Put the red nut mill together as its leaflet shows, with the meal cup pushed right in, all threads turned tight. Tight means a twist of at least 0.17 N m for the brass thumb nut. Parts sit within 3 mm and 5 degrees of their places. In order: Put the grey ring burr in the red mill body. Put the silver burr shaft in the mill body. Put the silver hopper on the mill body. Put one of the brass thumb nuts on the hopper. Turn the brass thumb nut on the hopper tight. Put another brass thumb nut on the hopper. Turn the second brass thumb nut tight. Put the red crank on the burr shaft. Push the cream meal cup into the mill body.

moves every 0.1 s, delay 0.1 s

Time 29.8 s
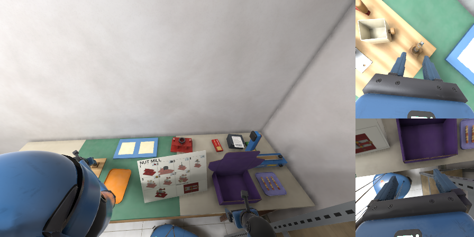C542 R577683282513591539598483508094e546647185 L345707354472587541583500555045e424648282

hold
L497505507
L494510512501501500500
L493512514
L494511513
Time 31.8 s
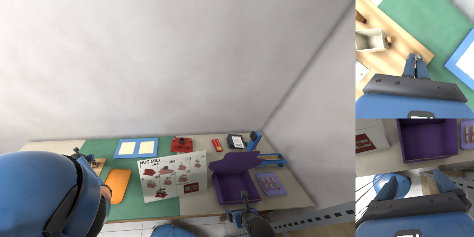C542 R577683282513591539598482508094e546647185 L342706360473587542584500554009e420645286

hold
hold
hold
L510498503499502500500
L521496506498505500500
L534495509497509500500
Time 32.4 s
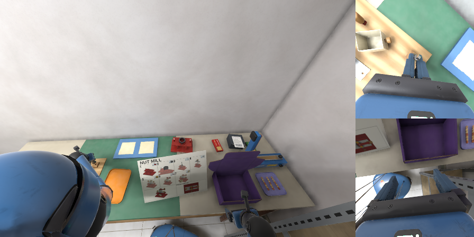C542 R577683282513591539598482508094e546647185 L346705361475587542586501551009e423646286

L544493511496512500500
L549493513495514500500
L550493514495514499500
L551493514496515499500
L551493514496515499500
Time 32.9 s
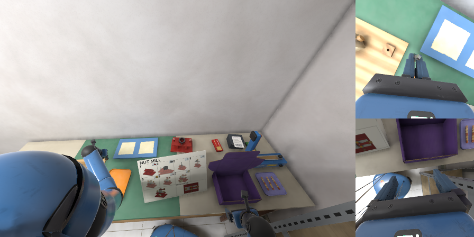C542 R577683282513591539598482508094e546647185 L372701368485591539596504528009e433650284

L551492514496515499500
L551492514497515499500
L551492514497515498500
L552492514497515498500
L551493513498515498500
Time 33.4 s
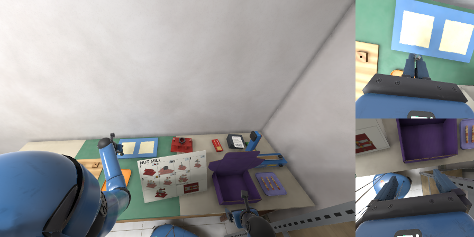C542 R577683282513591539598482508094e546647185 L397697375496593536600503503009e439651285

L551493513499515498500
L551492514499515498500
L551491514499515499500
L550491514499515498500
L550492514500515498500
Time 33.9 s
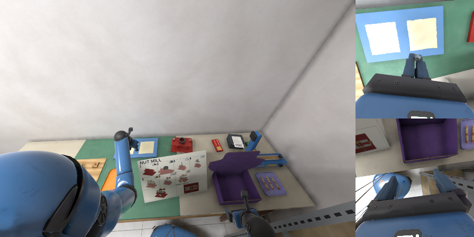C542 R577683282513591539598482508094e546647185 L428693383509594533596500471009e446651289

L551492514500515498500
L551491513500515498500
L551491513501515497500
L550491514502515497500
L550492514502515498500
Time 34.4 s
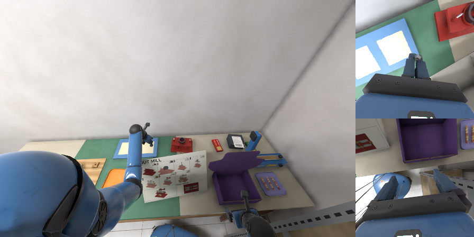C542 R577683282513591539598482508094e546647185 L456688391522593529584497445009e452648296

L551491513502514498500
L551491513502514497500
L550491514503514497500
L550491513503515497500
L550491513503515497500
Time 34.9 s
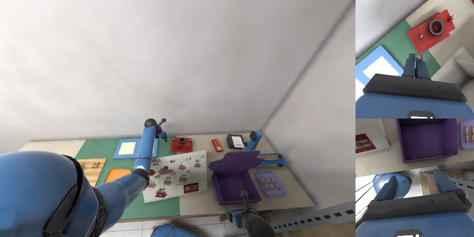C542 R577683282513591539598482508094e546647185 L484684399533591525565497424009e459644305

L550491513504514496500
L549491513504513496500
L545495512504512497500
L537501510504510498500
L522510506503506498500
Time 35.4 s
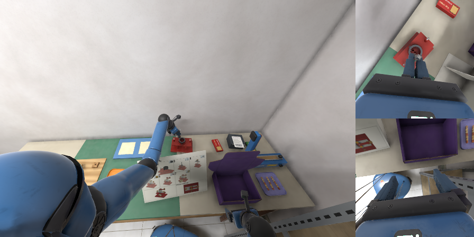C542 R577683282513591539598482508094e546647185 L509682405544587522545500411009e468636314

L507516502501502499500
L500512500
hold
hold
hold
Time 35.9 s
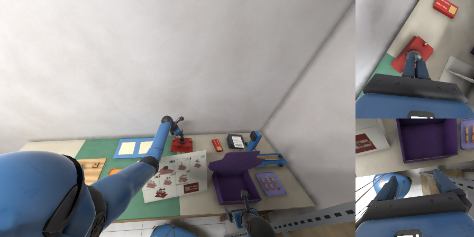C542 R577683282513591539598482508094e546647185 L512686406545587522543500410009e469635315

hold
L500506499
L500513499
L500516498
L500516498
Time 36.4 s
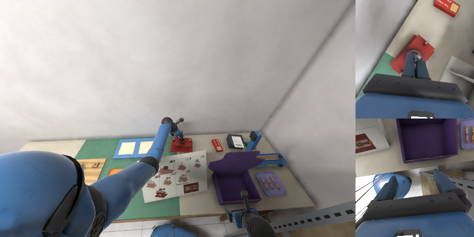C542 R577683282513591539598483508094e546647185 L512691406545587522543500410009e468636315

L500515499
L500513499
L500511499
L500509500
L500505500
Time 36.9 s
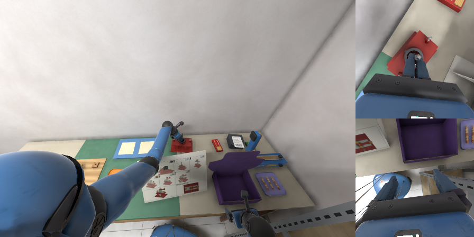C542 R577683282513591539598483508094e546647185 L512698405545587522544500410009e468635315

hold
hold
L499502499500501500500
hold
hold
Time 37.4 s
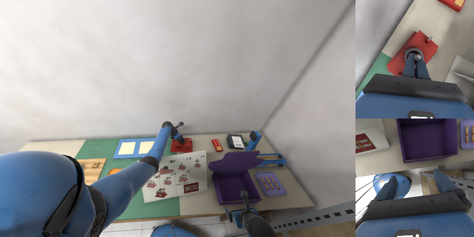C542 R577683282513591539598483508094e546647185 L512698405546586522543500410009e468635315

L500502500500500500523
hold
hold
hold
L500500500
hold
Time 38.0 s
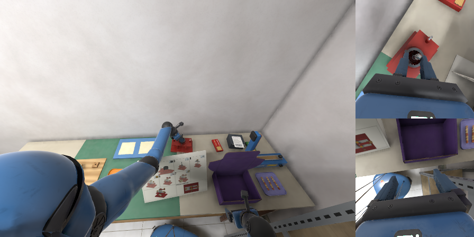C542 R577683282513591539598483508094e546647185 L512699405546586522543500410032e468635315

L499498499
L496492497
L492486496
L490480495
L488477494500500501500
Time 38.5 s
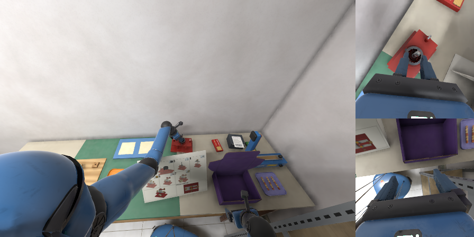C542 R577683282513591539598483508094e546647185 L509695404546586522543500410032e467638313

L487478492502499503500
L488481490504497505500
L490487488507496508500
L492492487509495510500
L492494487510495511500
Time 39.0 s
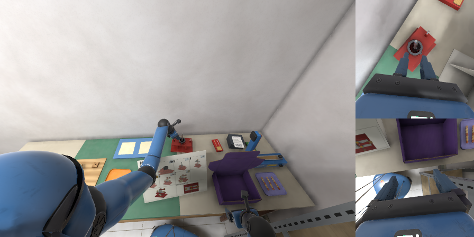C542 R577683282513591539598482508094e546647185 L503685399536588531547512412032e466645301

L493493487510495511500
L493493488509495510500
L493494489509496509500
L496496494505498506500
L499499498501499502500
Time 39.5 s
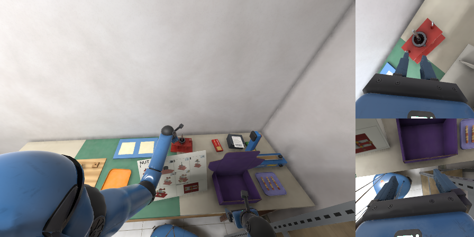C542 R577683282513591539598483508094e546647185 L499681392516586549549536421032e466651290

hold
L500501500500500500500
hold
B499502502
B497506504
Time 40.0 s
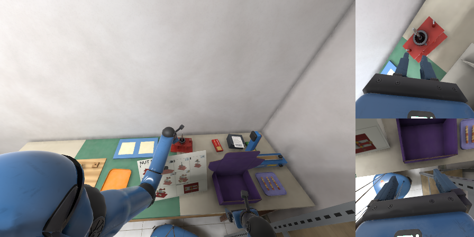C542 R577683282513591539598483508094e546647185 L499681392515586549549536421032e466651289

B494511507
B492516511
B490521515
B488524517
B486527519
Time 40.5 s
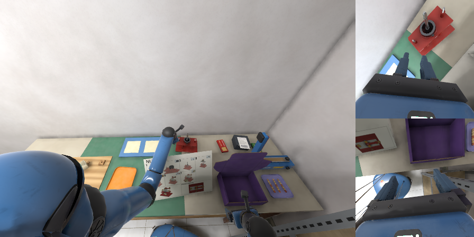C542 R577683282513591539598483508094e544647185 L499681392515586549549536421032e464651289

B484531522
B482535525
B481537527
B480539528
B478542530
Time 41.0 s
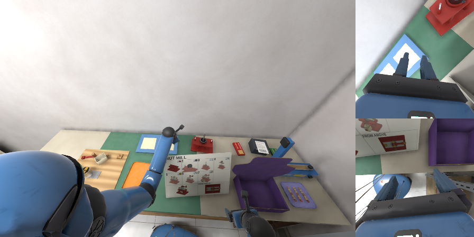C542 R577683282513591539598483508094e543647185 L499681392515586549549536421032e463651289

B477545531
B477545532
B476546533
B475546533
B476546533
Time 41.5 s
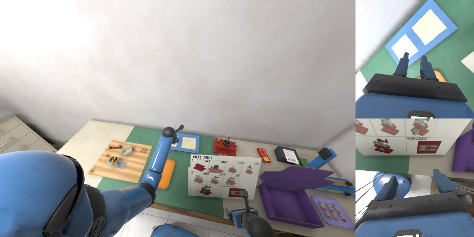C542 R577683282513591539598483508094e544647185 L499681392515586549549536421032e463651288

B476546533
B477545532
B477544531
B478542530
B479540529
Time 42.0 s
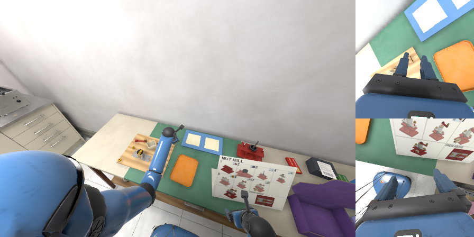C542 R577683282513591539598482508094e544647185 L499681392515586549549536421032e463651289

B481537527
B482534525
B484531522
B486528519
B488524517
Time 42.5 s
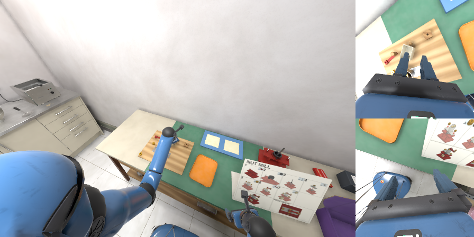C542 R577683282513591539598482508094e545647185 L499681392516586549550536421032e465651289

B490519514
B493515511
B495511508
B497507505
hold
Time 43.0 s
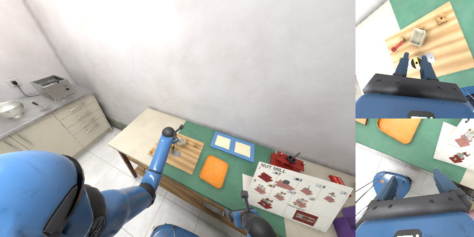C542 R577683282513591539598482508094e546647185 L499681392516586549550536421032e467651290

hold
hold
hold
hold
hold
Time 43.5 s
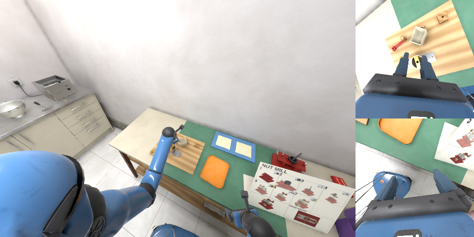C542 R577683282513591539598483508094e546647185 L499681392515586549549536421032e466651290

L496509500496500496540
L493519501491501493540
L491526502488502491540
L490530501487502489540
L490532501487501489531
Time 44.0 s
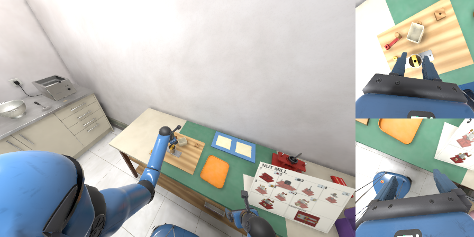C542 R577683282513591539598483508094e546647185 L496690393526589536551519416057e463649295

L491530501488501490500
L494526500493501493500
L497521499497500497500
L499512499
hold
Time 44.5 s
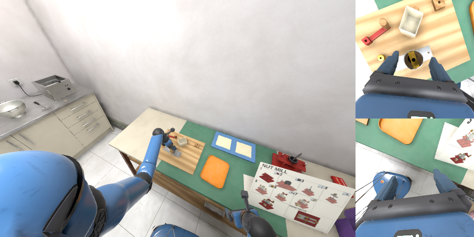C542 R577683282513591539598482508094e546647185 L493705393538590522551500414080e461646300

hold
hold
hold
L500506500
L500512500
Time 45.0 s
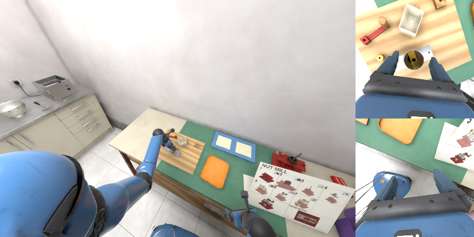C542 R577683282513591539598482508094e546647185 L493706393538590523551500414080e461646300

L500515500
L500516500
L500515500
L499513500500500500500
L499507499
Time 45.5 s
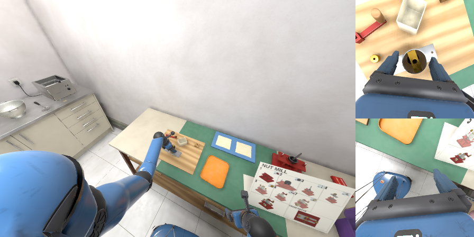C542 R577683282513591539598483508094e546647185 L493715393538590523551500414080e461645302

L500502499
hold
L500500500500500500460
L500500500500500500460
L500500500500500500460
hold
L500499500500500500460
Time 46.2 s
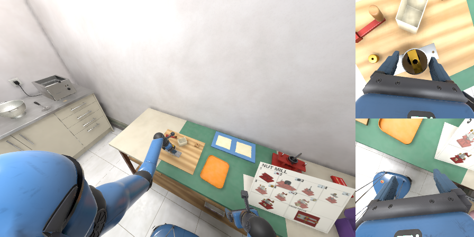C542 R577683282513591539598483508094e546647185 L493715393538590523551500414065e461645302

L500499500500500500460
L500498500500500500490
L500492500500500500490
L500485500500500500490
L500482500
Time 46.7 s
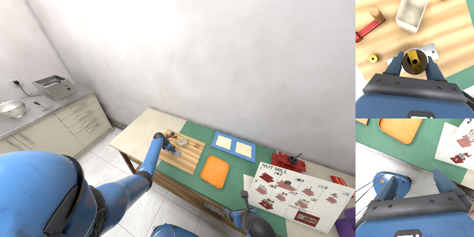C542 R577683282513591539598483508094e546647185 L493713393538590522551500414058e461646301

L500483499
L500489500
hold
hold
L500499500
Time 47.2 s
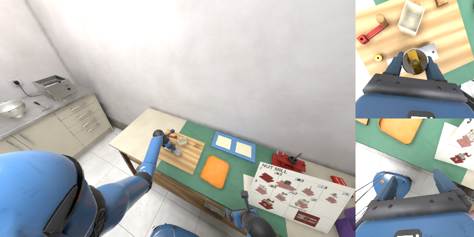C542 R577683282513591539598482508094e546647185 L493708393538590522551500414058e461646301

hold
hold
L501489499500498500500
L503479499499496500500
L505467499499493501500
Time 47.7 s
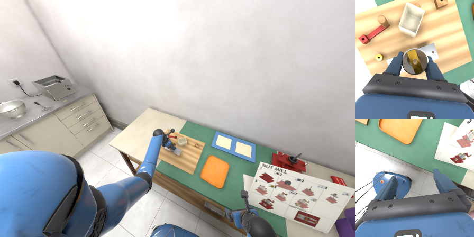C542 R577683282513591539598482508094e546647185 L493703393537590523554500416058e461646300

L507459498500491501500
L508455497500490501500
L508457497499490500500
L506464499500491500500
L504475500500494500500
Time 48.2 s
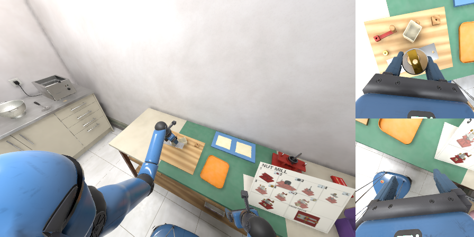C542 R577683282513591539598483508094e546647185 L497681392531591529568500427058e464647299

L502487500
L500495500
hold
hold
B501498498
B504493494
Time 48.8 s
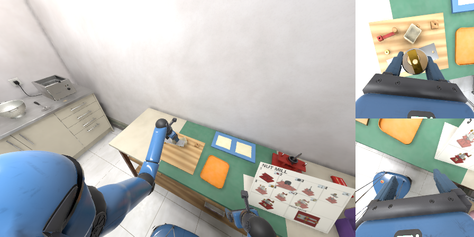C542 R577683282513591539598482508094e546647185 L497678392530591529570500428058e465647299

B508485488
B512477481
B516469474
B519462468
B522455463
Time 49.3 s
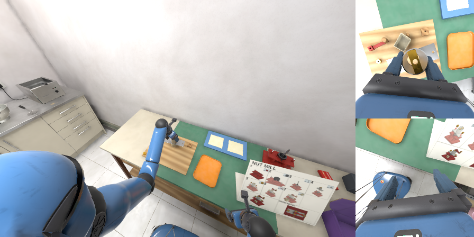C542 R578683282513591539598482508094e549647185 L498678392531591529570499428058e469647300

B524450459
B526446455
B527443452
B529440449
B530438448
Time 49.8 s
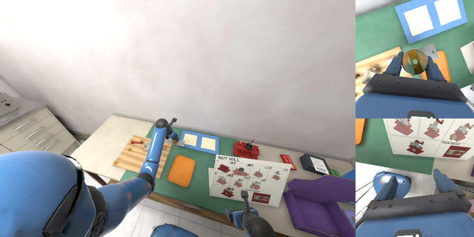C542 R577683282513591539598482508094e550647185 L498678392531591529570500428058e470646300

B530437448
B529438449
B528441450
B527444453
B525448457
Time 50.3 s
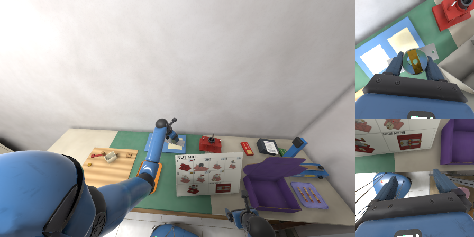C542 R577683282513591539598483508094e547647184 L497678391530591529570500428058e468646300

B523453461
B521459465
B518465470
B514472476
B510480483
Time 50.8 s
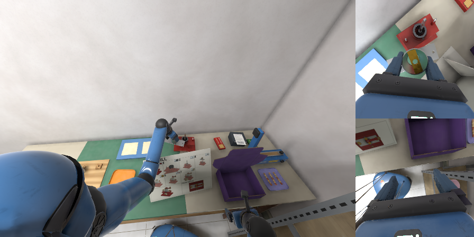C542 R577683282513591539598483508094e546647185 L497678392530591529570500428058e465646299

B506488490
hold
hold
hold
hold
